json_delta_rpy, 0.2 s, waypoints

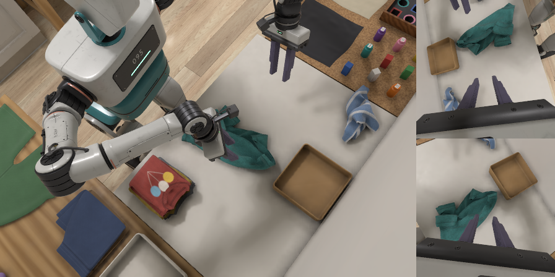R 510 -79 136, 28 18 -94, 67 -74 6, 40. L 518 203 160, 15 -32 -94, -95 23 -23, 40. Base. Camera 692 -330 1065, -26 25 -93, 85 52 -10

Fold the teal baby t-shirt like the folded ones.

{"right": {"position": {"x": -26.1, "y": 4.1, "z": -2.4}, "rotation": {"roll": -4.0, "pitch": -1.4, "yaw": 15.6}, "grip": 0.29}, "left": {"position": {"x": -16.0, "y": -5.4, "z": -1.9}, "rotation": {"roll": 3.0, "pitch": -1.7, "yaw": -10.5}}, "base": {"forward": -0.1, "left": 0.0, "turn_left": 0.0}}
